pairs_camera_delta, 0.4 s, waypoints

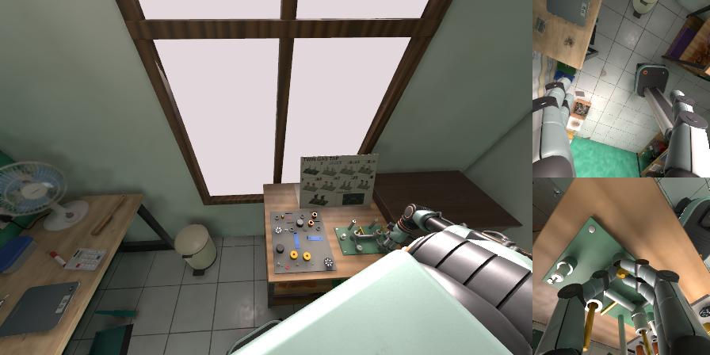R 549 310 822, -9 73 68, -63 49 -60, 4, tips 0 -13 145, 12 7 146, -12 8 146. L -554 218 263, 0 68 73, 90 -32 30, 126, tips 0 75 145, 12 -74 147, -12 -74 147. Base. Head -26 46. Camera 862, 0 -70 -72

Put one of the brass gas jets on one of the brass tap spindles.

R: position x=-1 y=+1 z=+0 rotation rx=-0.1 ry=+33.5 rz=+35.0 grip=-4 thumb thumb_x=+0 thumb_y=+12 thumb_z=-5 index index_x=+0 index_y=-8 index_z=-3 middle middle_x=+0 middle_y=-10 middle_z=-4 | L: position x=+0 y=+0 z=+0 | base forward=+0 left=+0 turn_left=+0.0
